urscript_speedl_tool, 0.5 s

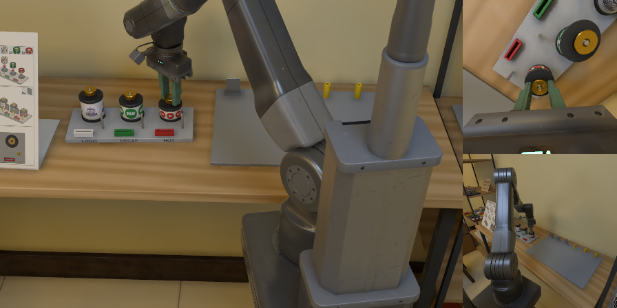R -136 908 1361, 0 100 1, -72 0 69, 29. Base. Camera 975, 1 62 78, 100 -1 0

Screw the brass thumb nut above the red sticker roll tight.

speedl(in_tool([0.000, 0.000, 0.000, 0.00, 0.00, 0.79]), a=5)
rq_move(255)
set_base([0.000, 0.000, 0.000])
